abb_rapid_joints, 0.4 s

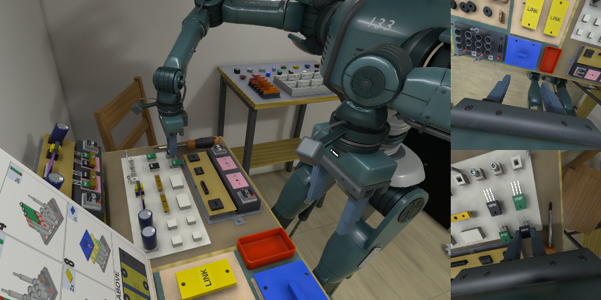R joints 90 39 -116 94 -91 65 -126, 473 -205 37, -1 0 -100, 0 -100 0, 19. L joints 96 73 -87 132 -83 95 -121, 329 274 216, 0 0 -100, 0 -100 0, 62. Torso joints 428. Base. Camera 609 520 534, -32 -76 -56, -94 35 6
T_ROB_R: MoveAbsJ [90.2,39.5,-115.7,93.5,-91.3,64.9,-125.6], vmax, fine, tool0;
T_ROB_R: g_MoveTo 19.3;
T_ROB_L: MoveAbsJ [95.9,73.1,-87.3,131.7,-83.1,95.1,-120.8], vmax, fine, tool0;
T_ROB_L: g_MoveTo 62.3;
Set_torso [428.0];
Set_base [0.0,0.0,0.0];

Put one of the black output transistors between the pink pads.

T_ROB_R: MoveAbsJ [92.9,38.0,-114.9,106.4,-94.1,67.6,-111.3], vmax, fine, tool0;
T_ROB_R: g_MoveTo 16.4;
Set_base [-0.2,-0.1,0.0];
